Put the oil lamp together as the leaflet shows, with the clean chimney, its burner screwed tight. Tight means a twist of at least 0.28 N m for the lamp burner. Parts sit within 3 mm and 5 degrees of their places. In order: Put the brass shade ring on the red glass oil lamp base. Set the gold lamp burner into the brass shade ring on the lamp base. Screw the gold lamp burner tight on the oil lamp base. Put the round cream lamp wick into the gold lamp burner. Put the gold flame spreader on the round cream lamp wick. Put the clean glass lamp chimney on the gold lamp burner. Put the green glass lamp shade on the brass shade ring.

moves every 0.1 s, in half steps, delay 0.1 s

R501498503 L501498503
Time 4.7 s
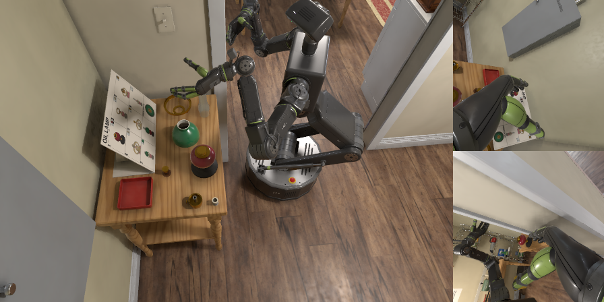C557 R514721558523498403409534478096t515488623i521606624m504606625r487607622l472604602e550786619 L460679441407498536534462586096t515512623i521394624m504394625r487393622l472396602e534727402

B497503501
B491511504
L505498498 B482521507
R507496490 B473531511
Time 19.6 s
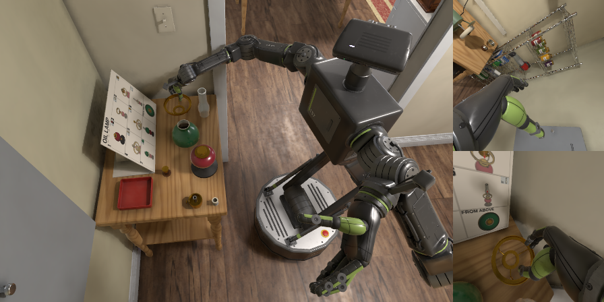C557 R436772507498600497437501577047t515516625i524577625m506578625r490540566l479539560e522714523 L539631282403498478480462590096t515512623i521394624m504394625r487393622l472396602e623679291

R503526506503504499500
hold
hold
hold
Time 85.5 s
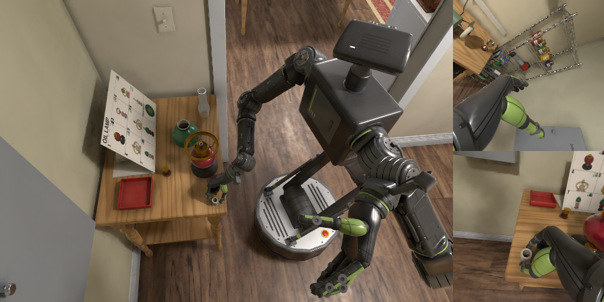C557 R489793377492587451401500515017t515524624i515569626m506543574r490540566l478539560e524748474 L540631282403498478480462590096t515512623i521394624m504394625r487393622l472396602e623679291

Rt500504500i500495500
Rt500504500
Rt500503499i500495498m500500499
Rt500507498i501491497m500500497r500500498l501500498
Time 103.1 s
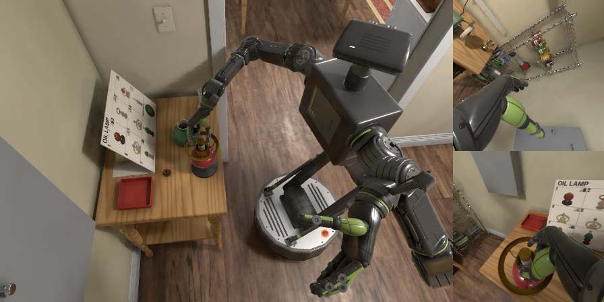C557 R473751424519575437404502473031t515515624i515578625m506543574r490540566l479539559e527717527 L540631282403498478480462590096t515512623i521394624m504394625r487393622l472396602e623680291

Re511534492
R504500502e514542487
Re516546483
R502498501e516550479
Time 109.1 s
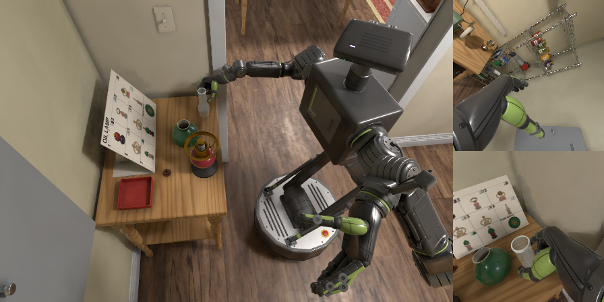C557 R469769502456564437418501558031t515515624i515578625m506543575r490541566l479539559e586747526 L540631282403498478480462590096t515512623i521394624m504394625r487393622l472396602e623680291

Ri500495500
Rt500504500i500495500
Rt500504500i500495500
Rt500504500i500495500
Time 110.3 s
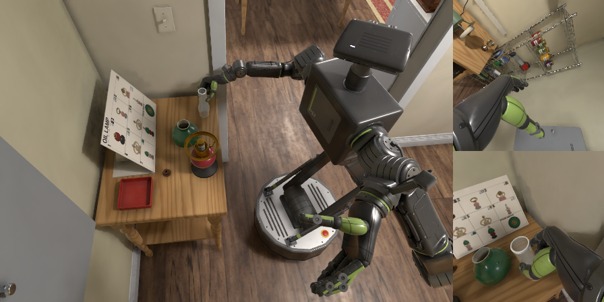C557 R469769502456564437418501558020t515521624i516569625m506544571r490540562l479539556e586747526 L540631282403498478480462590096t515512623i521394624m504394625r487393622l472396602e623680291

Rm500500497r500500497l500500498
hold
Rm500500497r500501497l500501498
hold
R501498503m500500497r500501498l500501498
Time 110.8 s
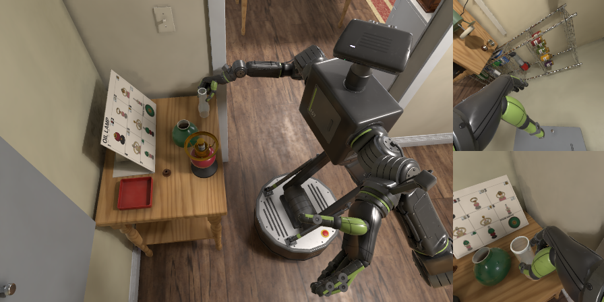C557 R469769502456564437418501558020t515521624i516569625m506544566r490540559l479540553e586747526 L540631282403498478480462590096t515512623i521394624m504394625r487393622l472396602e623680291

hold
hold
Rm500501499r500501499l500501499
hold
R500490496
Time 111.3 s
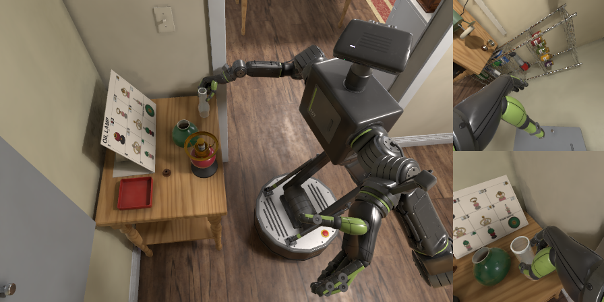C557 R469769503456564437418501558020t515521624i516569625m506544563r490542557l478541551e586747526 L540631282403498478480462590096t515512623i521394624m504394625r487393622l472396602e623680291

R500474491
R500458479
R499448463
R499440445500496500500
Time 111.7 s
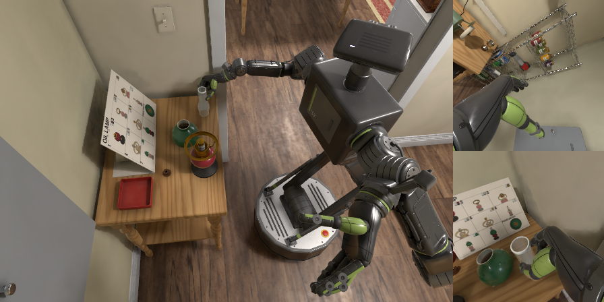C557 R469765500456564437418501557021t515521624i516569625m506545563r490542556l478542551e585747526 L540631282403498478480462590096t515512623i521394624m504394625r487393622l472396602e623680291

R498436431500488500500
R499434425500482500500
R500436423500480500500
R501436421500476500500e441476521
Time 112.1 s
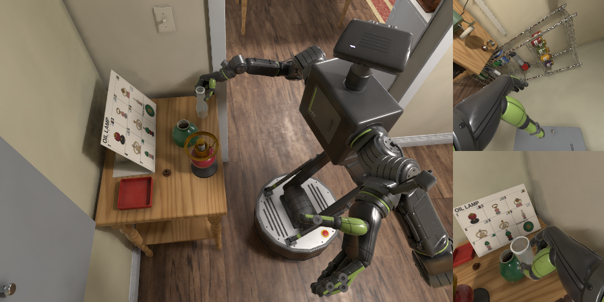C557 R469751486461564434414500551021t515521624i516569625m506545563r490542556l478542551e578747526 L540631282403498478480462590096t515512623i521394624m504394625r487393622l472396602e623680291

R501436421500474500500e436468523
R501436421500472500500
R502436424500470500500
R502436422500470500500
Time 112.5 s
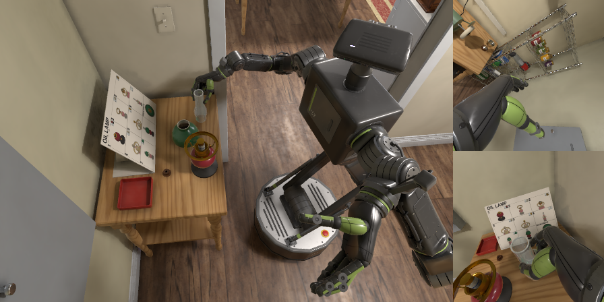C557 R470738468474565428406500534021t515521624i516569625m506545563r490542556l478542551e564741530 L540631282403498478480462590096t515512623i521394624m504394625r487393622l472396602e623679291

R502436422497472501500
R505436421497472501500
R505436421500474500500
R505438421500476500500
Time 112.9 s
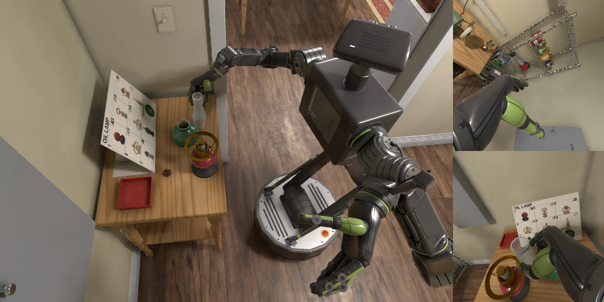C557 R471724450491564424401500512021t515521624i516569625m506545563r490542556l478542551e547733531 L540631282403498478480462590096t515512623i521394624m504394625r487393622l472396602e623679291

R507442418497478501500t503515497i501486497r500501500
R509454419497484501500
R509470428498490499500
R506488446500494500500
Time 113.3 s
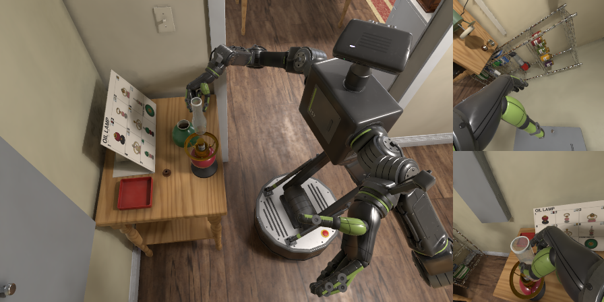C557 R473712431504565424400500496021t516522624i515570625m506545563r490543556l478542551e527728520 L539631282403498478480462590096t515512623i521394624m504394625r487393622l472396602e623679291

R501506464
R499514484
R500508496497500501500
R502500501
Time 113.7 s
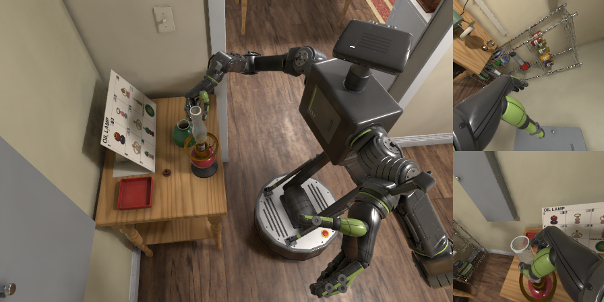C557 R473713423505565424400501494021t516522624i514570625m506545563r490543556l478542551e524730516 L540631282403498478480462590096t515512623i521394624m504394625r487393622l472396602e623680291

hold
Rt500515497
hold
hold
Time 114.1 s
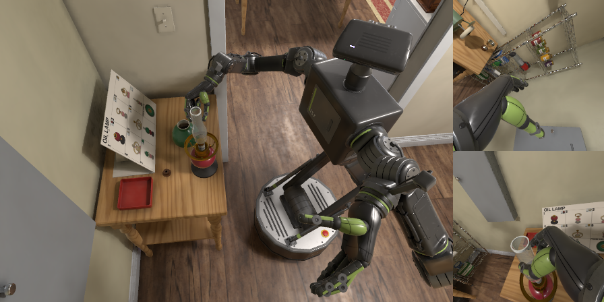C557 R473714423505564424400500494021t516522624i514570625m506545563r490543556l478542551e525730516 L540631282403498478480462590096t515512623i521394624m504394625r487393622l472396602e623680291

hold
R503496504
hold
hold
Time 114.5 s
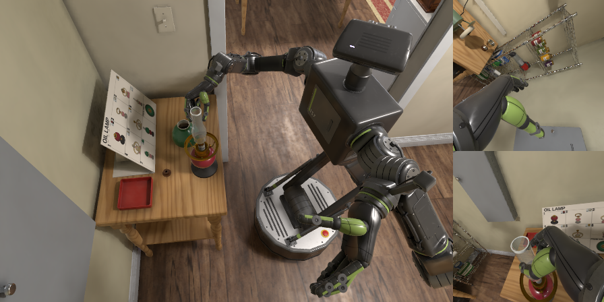C557 R473714423505564423400500494021t515522624i514570625m506545563r490543556l478542551e525730516 L540631282403498478480462590096t515512623i521394624m504394625r487393622l472396602e623680291

hold
R501514503
R501528503
R503534504
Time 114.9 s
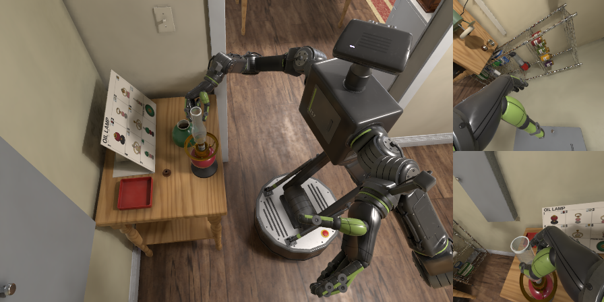C557 R473715423505564423400500494021t515522624i514570625m506545563r490543556l478542551e525730516 L540631282403498478480462590096t515512623i521394624m504394625r487393622l472396602e623680291

R503534504
R504534502
R502528501
R502516501
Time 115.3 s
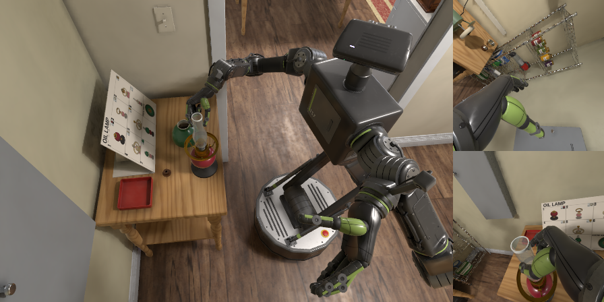C557 R473723424505564423400500494021t515522624i514570625m506545563r490543556l478542551e530734517 L540631282403498478480462590096t515512623i521394624m504394625r487393622l472396602e623680291

hold
hold
R501496503
hold
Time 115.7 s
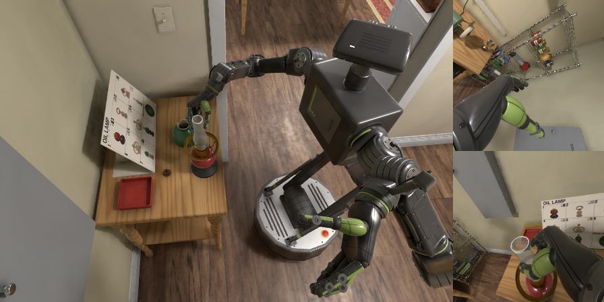C557 R473725423505564423400500494021t515522624i514570625m506545563r490543556l478542551e531735518 L540631282403498478480462590096t515512623i521394624m504394625r487393622l472396602e623680291

R501498503
R501502503
R501508503
R502510501
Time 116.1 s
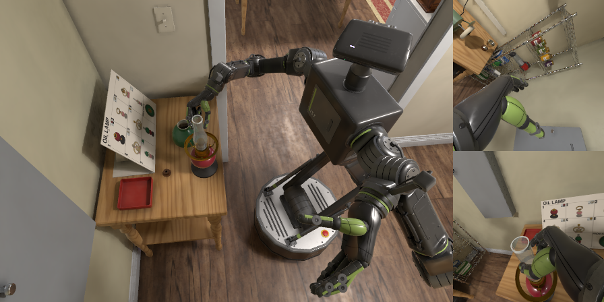C557 R473725424505564423400500494021t515522624i514570625m506545563r490543556l478542551e531735518 L540631282403498478480462590096t515512623i521394624m504394625r487393622l472396602e623680291

R502512501
R502512501
R501506503
hold
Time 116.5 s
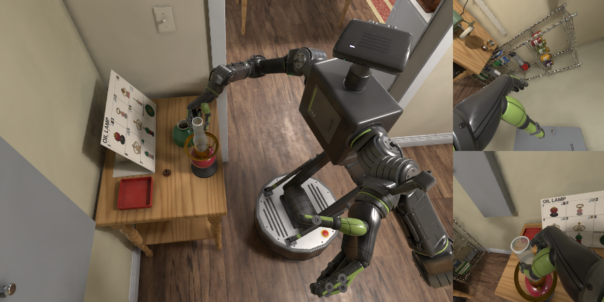C557 R473728423505564423400500494021t515522624i514570625m506545563r490543556l478542551e532736518 L540631282403498478480462590096t515512623i521394624m504394625r487393622l472396602e623680291

hold
hold
R502506501
R502514501t501511498i502488498
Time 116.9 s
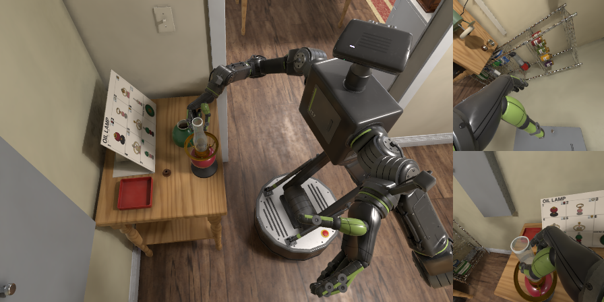C557 R473729423505564423400500494021t515522624i514570625m506545563r490543556l478542551e533736518 L540631282403498478480462590096t515512623i521394624m504394625r487393622l472396602e623680291

R504512502t500504499i500496499
Rt500499500i500501500
Rt500497500i500503500
Rt500495500i500505500
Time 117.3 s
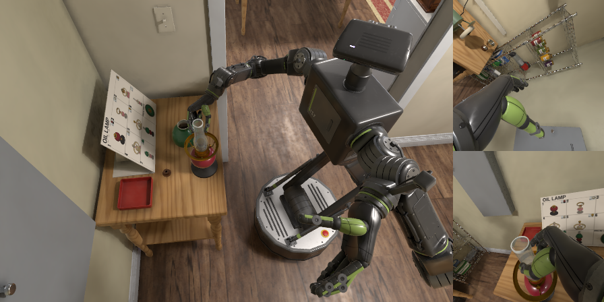C557 R473731423505564423400500494023t514520624i514572626m506545563r490543556l478542551e534737518 L540631282403498478480462590096t515512623i521394624m504394625r487393622l472396602e623680291

Rt500484500i500517499m500499505r500499502l501498504
Rt500488500i500514499m500498507r500498506l500499503
Ri501509500m500498507r500499504l501498506
Ri501501500m500500506l500499503
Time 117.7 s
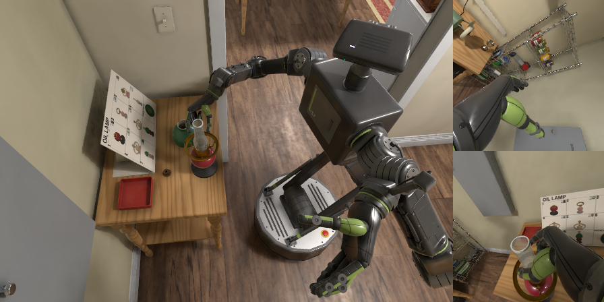C557 R473731423505564423400500494041t514508624i514585625m506543567r490542559l478540553e534737518 L540631282403498478480462590096t515512623i521394624m504394625r487393622l472396602e623680291

Rt501500500m500501504r500500502l500500503
Rm500501503l500500502
Rr500500502l501499502
Rr500500502l501500502
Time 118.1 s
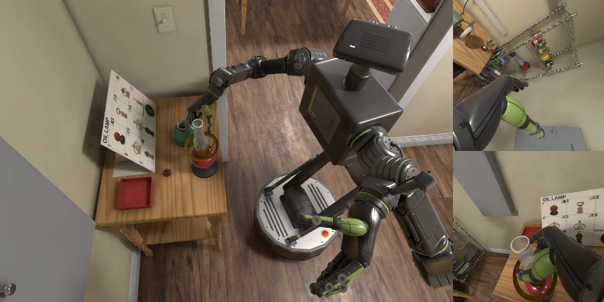C557 R473731423505564423400500494043t515507624i515586625m506543574r490541563l479539558e534737518 L540631282403498478480462590096t515512623i521394624m504394625r487393622l472396602e623680291

hold
Rr500500502l500500501
R500496504
R499486515r500499501
R496478529r500499501
R489480542
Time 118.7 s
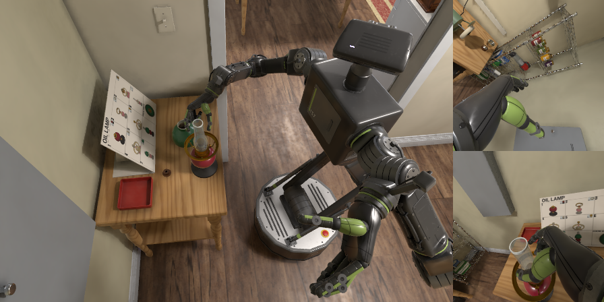C557 R473729425505564423400500494043t515507624i515586625m506543574r490541565l479539560e534736519 L540631282403498478480462590096t515512623i521394624m504394625r487393622l472396602e623680291

R481492553500502500500t500498500i500502500
R473512569500504500500
R467532580500508500500t500495500i500505500
R466548582500512500500t500495500i500505500
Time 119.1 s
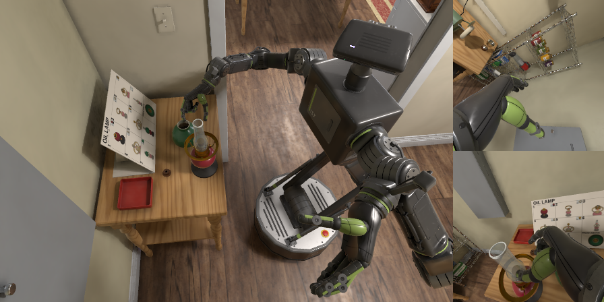C557 R467730438503564423400500496045t515506624i515588625m506543574r490540566l479539560e537732526 L540631282403498478480462590096t515512623i521394624m504394625r487393622l472396602e623680291

R467560580500514500500t500495500i500505500
R468566578502514501500t500494500i500506500
R472568575502514501500
R474570575500514500500t500496500i500504500
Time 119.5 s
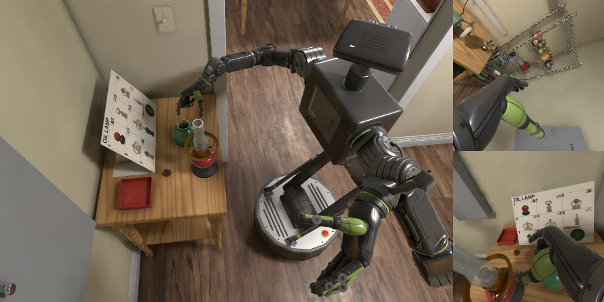C557 R459746458494565424400500508057t515498624i515597625m506543574r490540566l479539560e549731533 L540631282403498478480462590096t515512623i521394624m504394625r487393622l472396602e623680291

R475570573500512500500
R472570567500508500500
R472568558500504500500
R475558534
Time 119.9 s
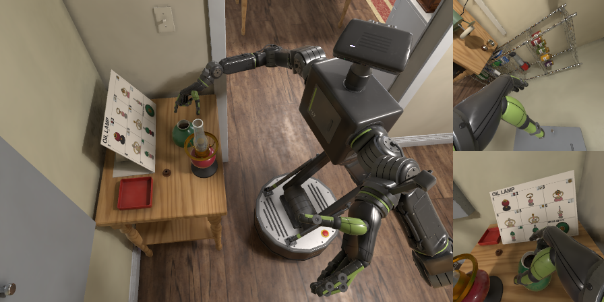C557 R453760471490564424401501514060t515496624i515598625m506543574r490540566l479539560e552733533 L540631282403498478480462590096t515512623i521394624m504394625r487393622l472396602e623680291

R480540512502502501500
R490520502
R498506499
hold
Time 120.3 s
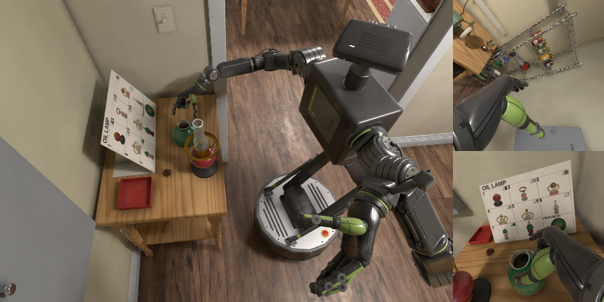C557 R449768474489565424401500514060t515496624i515598625m506543574r490540566l479539560e551737530 L539631282403498478480462590096t515512623i521394624m504394625r487393622l472396602e623680291

hold
R500510491t500502500i500498500
R498524483t500507501i500494501r500500499l500500499
R496530478t500504500i500496500r499500500l501500500
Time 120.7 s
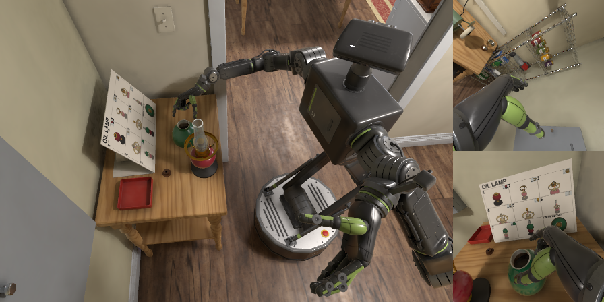C557 R449770472489565425401500514058t515497624i515597625m506543574r490540566l479539560e551737530 L540631282403498478480462590096t515512623i521394624m504394625r487393622l472396602e623679291

R497532476t500506501i500495501
R498530478t500501500i500498500r500500501
R499524481t500505500i500494500r501500500
R500512491500500500500t500499499i500500499
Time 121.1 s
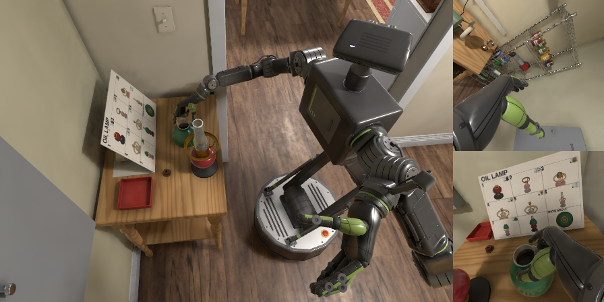C557 R448777467489565425401500515049t515503625i515590626m506543574r490540566l479539560e549742524 L540631282403498478480462590096t515512623i521394624m504394625r487393622l472396602e623680291

Rt500506500i500495500m500500499r500500499l500500499
Rt500498500i500503500m500500501r499500500l499500500
R502498501t500504500i500495500m500500501
Rt500503500i500497500
Rt500503500l501500500
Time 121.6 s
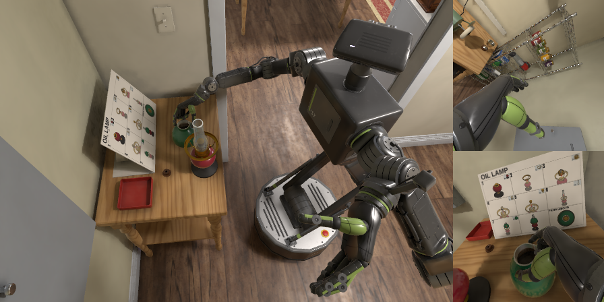C557 R448778466489565425401500514046t515505625i515589626m506543574r490540566l478539559e549743524 L540631282403498478480462590096t515512623i521394624m504394625r487393622l472396602e623679291

Rt500503500i500496500
Rt500503500
Ri500496500
Rt500503500i500501500
Rt500503500i500501500
Rt500503500
Rt500499500
Rt500506499i500493499m500500499r500500499l500500499
Rt501514498i501485498m500500497r500500497l500500497
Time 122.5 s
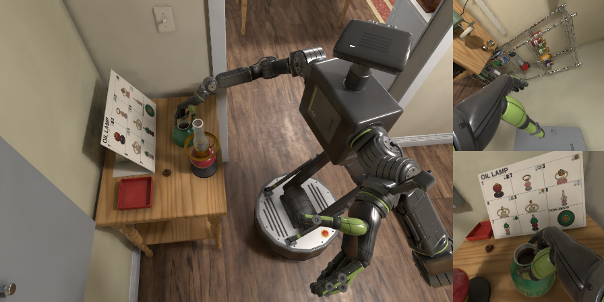C557 R448778466489565425401500514035t515513624i515582625m506544574r490540565l479539559e549743524 L540631282403498478480462590096t515512623i521394624m504394625r487393622l472396602e623680291

Rt501520497i502480497l501500497
Rm500500497r500500497
Rt501522497i502479497m500500497r500500497l501501497
Rm500500497
Rm500500497r500500497l500500498
R502494501m500500497r500501497l500500498
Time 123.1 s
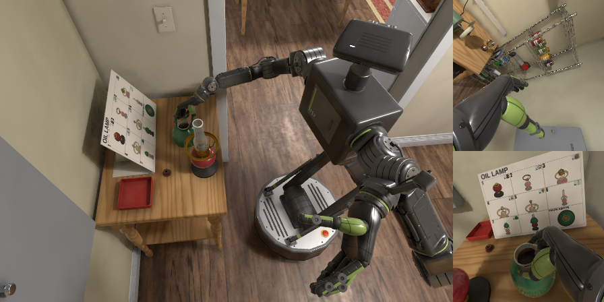C557 R448778466489565425401500514034t515514624i516581625m506544569r490540561l479540554e549743524 L540631282403498478480462590096t515512623i521394624m504394625r487393622l472396602e623680291

R500480500
R500460500m500500497r500501498l500501498
R500434500
R501416498
